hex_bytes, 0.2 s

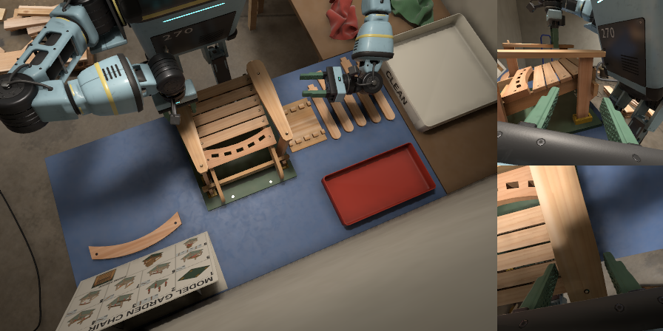R -173 888 422, 0 100 0, -93 -1 -37, 66. L 210 940 550, -100 2 -3, -3 19 98, 60. Base. Camera 1112, 3 96 28, 100 -3 0

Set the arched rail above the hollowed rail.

80080C72A800800800669800800800800800800748800800800
